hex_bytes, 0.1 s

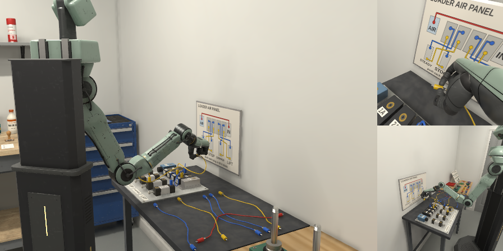R 44 533 1863, -1 92 39, 73 -26 63, 0, tips 23 42 128, 25 69 130, 8 54 76, -14 51 68. Base. Camera 651, 0 19 98, 100 0 0

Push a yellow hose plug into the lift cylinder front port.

8327D06ED7B076764EFFF80180F7F38007F47F3800800800800800800800800800
